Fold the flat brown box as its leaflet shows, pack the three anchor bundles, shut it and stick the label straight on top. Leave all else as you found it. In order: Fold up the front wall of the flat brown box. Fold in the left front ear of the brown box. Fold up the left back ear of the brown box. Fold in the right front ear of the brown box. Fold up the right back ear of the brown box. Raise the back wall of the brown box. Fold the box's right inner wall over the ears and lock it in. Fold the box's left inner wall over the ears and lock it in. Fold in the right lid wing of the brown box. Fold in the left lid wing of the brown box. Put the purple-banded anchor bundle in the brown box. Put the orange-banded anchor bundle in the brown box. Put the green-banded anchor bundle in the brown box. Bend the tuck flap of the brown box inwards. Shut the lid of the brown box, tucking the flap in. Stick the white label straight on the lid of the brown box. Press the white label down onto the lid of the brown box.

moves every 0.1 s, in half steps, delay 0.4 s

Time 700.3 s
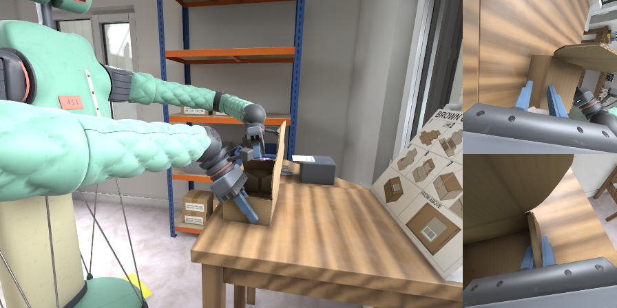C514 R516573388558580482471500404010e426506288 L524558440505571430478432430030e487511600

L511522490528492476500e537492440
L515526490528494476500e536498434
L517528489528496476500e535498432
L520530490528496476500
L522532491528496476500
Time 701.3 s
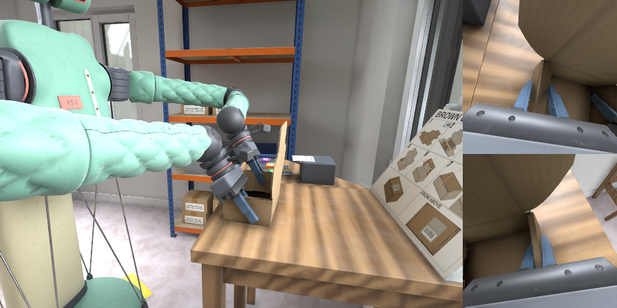C514 R516573387557580482469500405010e426506289 L528567431549582472471485405031e505506571

hold
hold
L502504504501500502477
L503506505
L501510506502500499500e501504497
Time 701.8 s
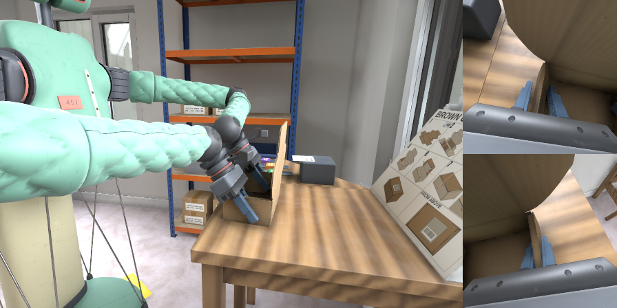C514 R516573387557580482469500405010e426506289 L531570432560578482471500404031e507507566

L501514506e502504495
L499520503
L498526501
L497530499
L497532499501500502496
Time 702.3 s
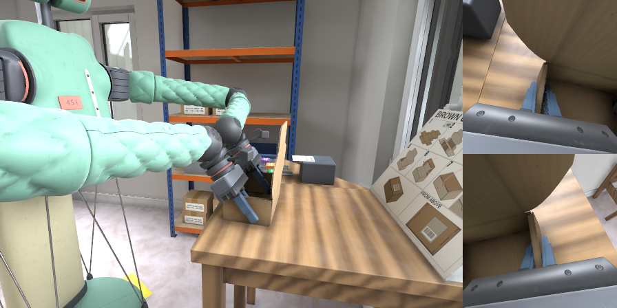C514 R517573388557580482469500405010e426506289 L532571432559578481471500404013e507507566

L499530498
L501526497499500494504
L501516497
L501508497
L501506497
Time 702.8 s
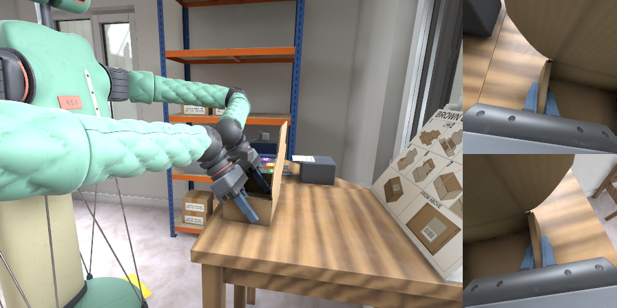C514 R517573388557580482469500405010e426506289 L531573433558580483471500404010e507507566

hold
hold
L501506497498500496500
hold
hold
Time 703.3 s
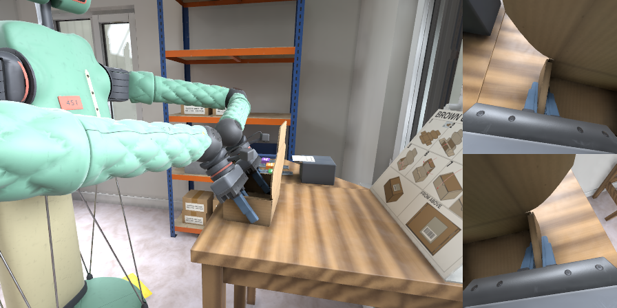C514 R517573388557580482469500405010e426506289 L531573433558580483471500404009e507507566

R498506501500498496513
hold
hold
hold
R496504500
R484480504
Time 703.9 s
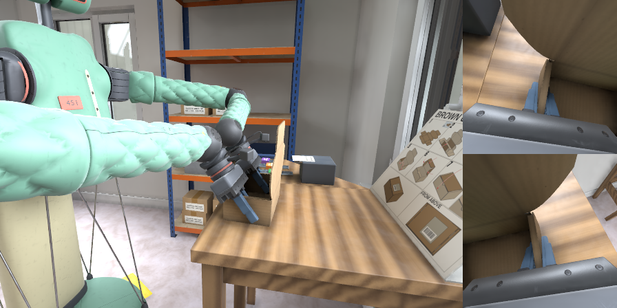C514 R517573388557580482469500405010e426506289 L531573433558580482470500404009e507507566

R471450508499498498500e495480496
R461422511500498500500e495464494
R460414509503498505500e490458489
R467426488515496512500e458466470
R476444458531492520500e418476450 Le501508493
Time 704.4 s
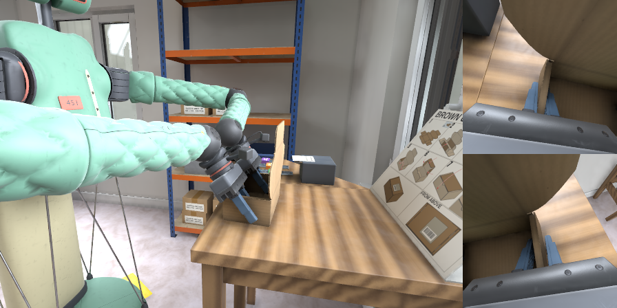C514 R515572388558580482470501405023e426506288 L532573433557580482470500405009e507507566

R488464434543488527500e391492442
R504478421549486529500e396502451
R528490423550488531500e431512471
R551494438547490530500e478518491
R571498454541490528500e523520510
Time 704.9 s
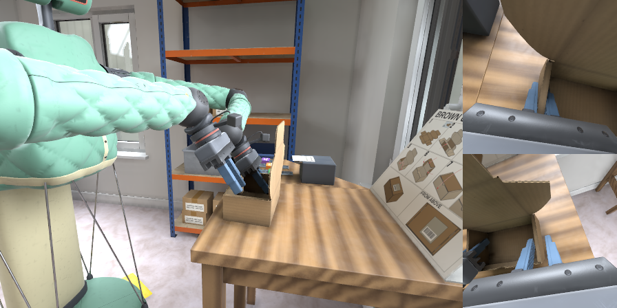C514 R507553385551586494473509404023e415496280 L532573432558580482470500405009e507507566

R578504476532490524500
R565508516520494517500
R536514549511498508500
R490508541504500503500
R452500520
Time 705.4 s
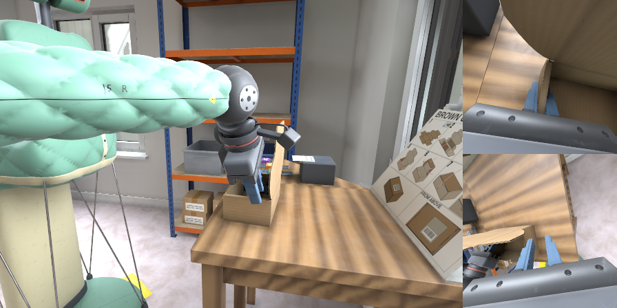C514 R517550367524589538476543413023e400498274 L532573432558580482470500405009e507507566

R440496520e479500490
R443498534499500498500e485496492
R459498551495500491500
R475498560492504484500
R492496558484508474500
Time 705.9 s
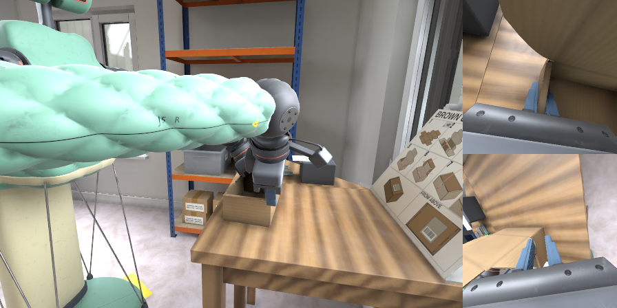C514 R521553373515586548474550417023e407502277 L532573432558580482470500405009e507507566

R504496552480510465500
R512496545482510464500
R520496539484508470500
R527496531486506478500
R533496528487504484500
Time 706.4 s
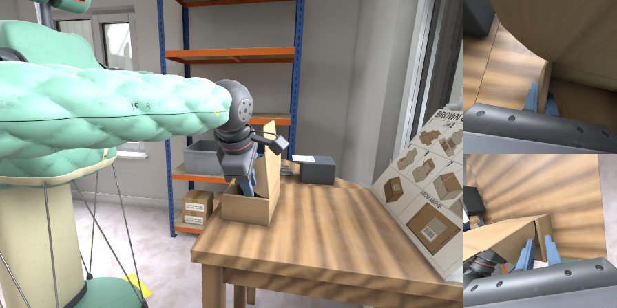C514 R513553385528587541477547415022e406500276 L531573432558579481469500405009e507507566

R535496520490504489500e548498527
R535498511493504495500
R528498506
R522496502
hold
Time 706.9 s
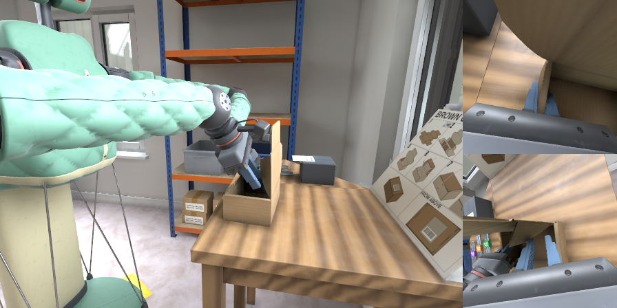C514 R519552394551582526482539410022e414501280 L532573432558580483471500404009e507507566

R496496500498500501500
R462494500495500507500
R428494499491500514500
R412494491491500518500e480480488
R413496484492500520500e473478482
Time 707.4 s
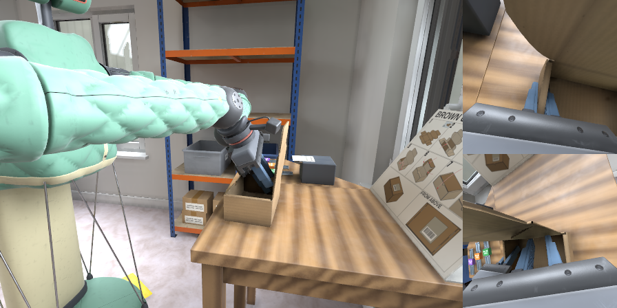C514 R526552396553582522481537409023e420500284 L532573432558580483471500404009e507507565

R446498487496500513500
hold
R496500502
hold
hold
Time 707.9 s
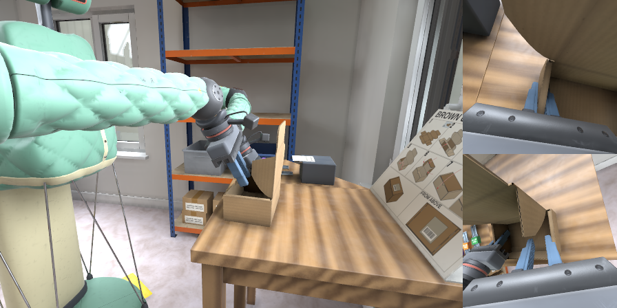C514 R508551393543589517477528407023e414495280 L532573432558580482471500404009e507507566

hold
R505506522484504504534 L501508502498500496513
R513516543470506507500 L497502504
R521532554464506509500 L488480506
R522548547468506508500 L473450509499500498500e501478502
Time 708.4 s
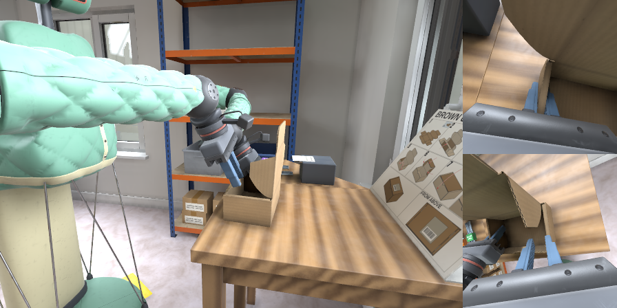C514 R506551393540590516477527407023e413495280 L532573432558580482471500404009e507507566

R519560528479504504500 L461422511501500502500e501462506
R514566509 L460410514500500504500e497458513
R511562499 L476422528493504517500e481464546
R511548499 L501444545486508534500
R507532501 L529464561479512547500
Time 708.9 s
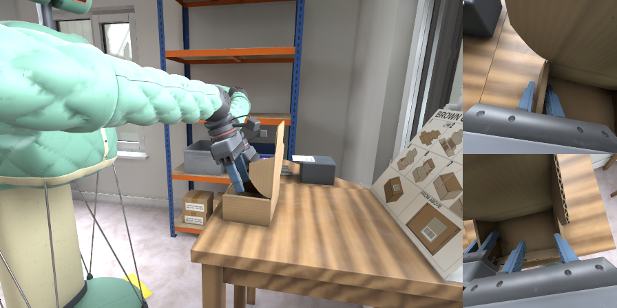C514 R510559402535593493471503404057e435493294 L529569433558579482470500404022e507505566

R501518502e505508506 L549480565476514553500
R498512501e505504506 L566488549477512555500
R500510500e505508506 L578490525477512552500
Re501516502 L584498497481510546500
R498510496 L583506477486508539500
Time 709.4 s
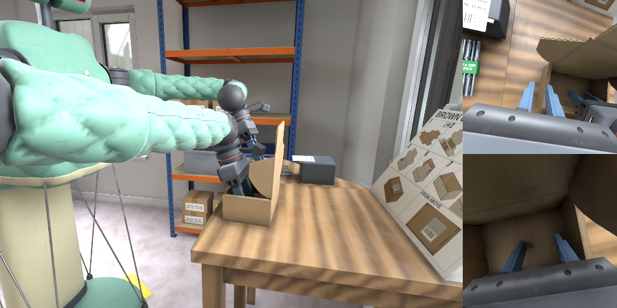C514 R514574403534593490471500404057e440501298 L527551443537588472467484407022e499496584

L544512450492506524500
L502516438496504513500
L469508466
L451500510
L439496518
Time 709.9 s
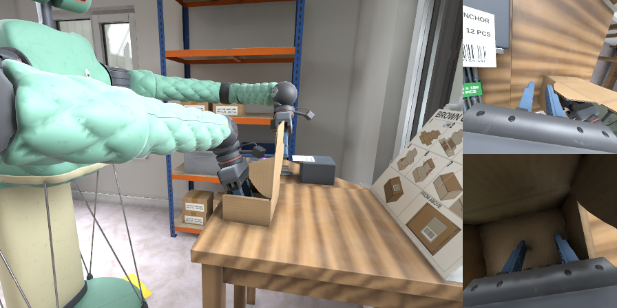C514 R514575404535593490471500404056e440501298 L548550448492588453472453416022e497500587

L434496503e493500513
L437496478500498491500e499498503
L445496463499494480500e505494493
L460496458498492470500
L475496457496490462500
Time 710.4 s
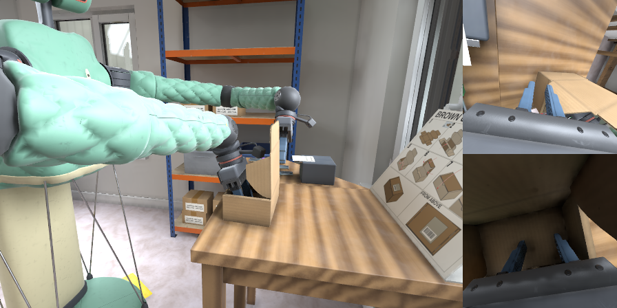C514 R514575404535593489471500404056e440501298 L541553443486587452474450417022e498504585

L489494456496490462500
L495494455496492466500
L505494457500494473500
L513496460501496479500
L519498463502496486500
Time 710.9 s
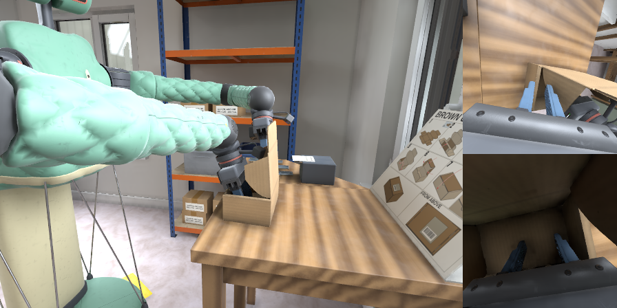C514 R514575404535593490471500404056e440501298 L529553434508586450469455416022e499501585

L524498472503496492500e519496459
L521496480503498496500
L516496487
L508498494
L498498501501500502500
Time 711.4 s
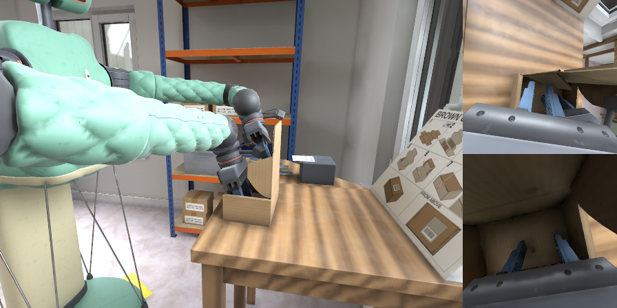C514 R514575404535593490471500404056e440501298 L531552424531582451464462415022e503502576

L469496518506500503500
L441494539514500506500
L430494556519500510500e490478525
L437494562517500511500
L462496540511500508500
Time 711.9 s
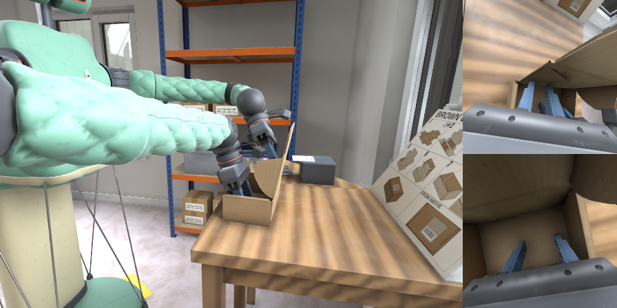C514 R514575404535593490471500404056e440501298 L534552421532582453465464414022e505500572

L487498514
L496500502
hold
hold
hold
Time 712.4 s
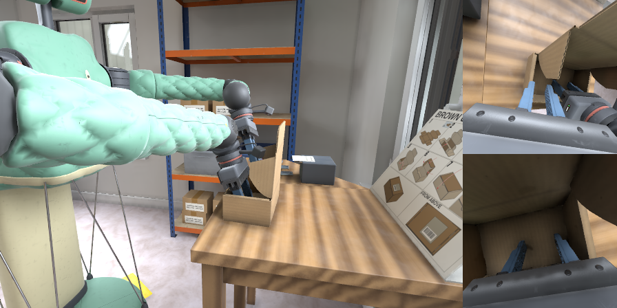C514 R514575404535593490471500404056e440501298 L520551433525590464467473410022e502496579

L497496499
hold
hold
hold
R491478500501500502470e499490498 L495496512509518500540
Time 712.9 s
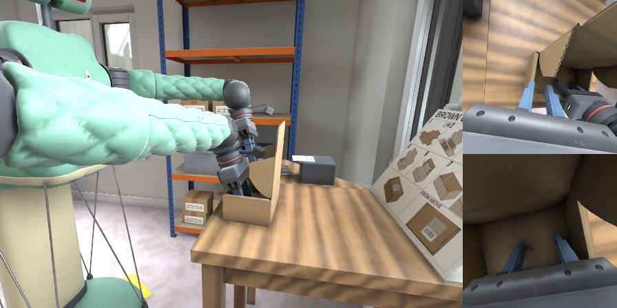C514 R514575404535593490471500404056e440501298 L520551434525590464467473410022e502496579

R481444503502500504500e497468495 L490496525518536500540
R474410507502500504500 L486496534522546500540
R467398506501498506500 L484496540527554500528
R469414493498480510500 L487492540530558500500
R470440477497458513500 L488496547532560501500
R473466465496444513500e459474469 L495496561532556501500e497476506
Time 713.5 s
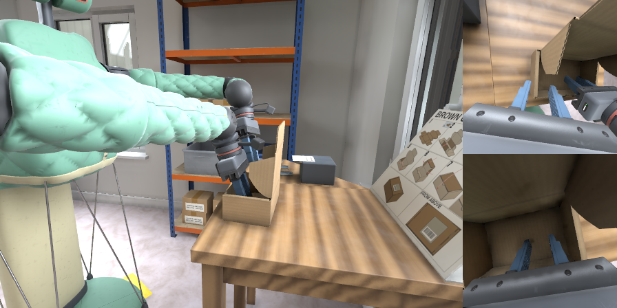C514 R512567404533594490471500404027e439497298 L519552437519593468451481415047e501493580

R474484462493440513500 L504496577530546502500e490478519
R474490459493436513500 L515494598526524502500e477484539
R474492462493438513500 L525496609517500502500e465492554
R474490462493438513500 L534496609508478503500e457502565
R474488459493438513500 L537498607504464503500e453510567
